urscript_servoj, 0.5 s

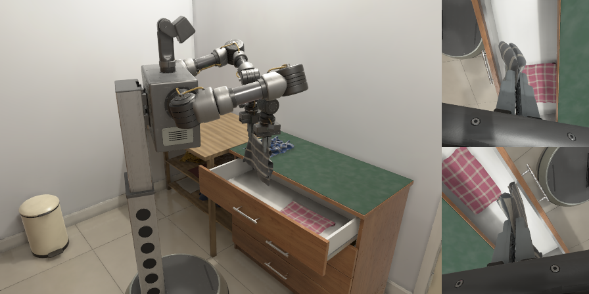R joints 105 11 -110 112 -70 8 99, 451 -84 1014, 0 -1 -100, -100 -1 0, 4. L joints 106 13 -111 114 -68 6 101, 448 96 1014, 1 0 -100, 100 1 1, 4. Torso joints 806. Base. Camera -133 -1386 1670, 25 88 -41, 96 -28 -2
servoj([1.8294, 0.1948, -1.9155, 1.9573, -1.2139, 0.1311, 1.7286]) # right
rq_move(246) # right
servoj([1.8427, 0.2216, -1.9355, 1.9978, -1.1941, 0.1132, 1.7641]) # left
rq_move(246) # left
set_torso([0.806])
set_base([0.000, 0.000, 0.0000])

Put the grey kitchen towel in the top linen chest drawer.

servoj([1.8298, 0.1975, -1.9153, 1.9612, -1.2134, 0.1292, 1.7287]) # right
rq_move(255) # right
servoj([1.8430, 0.2162, -1.9340, 1.9964, -1.1956, 0.1141, 1.7694]) # left
rq_move(255) # left
set_base([0.014, 0.001, 0.1721])
